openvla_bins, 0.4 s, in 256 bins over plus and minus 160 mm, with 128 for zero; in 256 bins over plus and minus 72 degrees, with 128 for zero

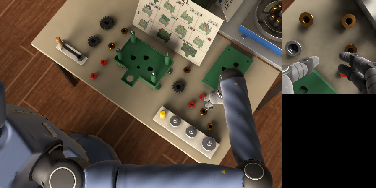R 360 43 1721, 4 28 96, -98 18 -1, 43, tips 0 -34 176, 15 32 178, -15 32 178. Base. Camera 2509, -5 -27 -96

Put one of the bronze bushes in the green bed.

106 136 121 127 124 112 73 128 128 128 128 128 128 128 128 128 128 128 128
